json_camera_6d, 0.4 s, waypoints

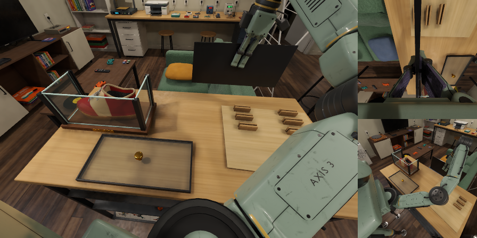R 210 -203 498, -16 66 73, -12 73 -68, 4. Base. Head 21 47. Camera 467, 0 -69 -73
{"arm": {"position": [0.210, -0.203, 0.498], "rotation": [0.979, 0.202, 0.037, -0.124, 0.725, -0.677], "gripper": 0.004}, "base": [0.000, 0.000, 0.000], "head": [0.366, 0.815]}

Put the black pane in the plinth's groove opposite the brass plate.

{"arm": {"position": [0.056, -0.242, 0.474], "rotation": [0.978, 0.201, 0.049, -0.115, 0.725, -0.679], "gripper": 0.000}, "base": [0.000, 0.000, 0.000], "head": [0.366, 0.815]}
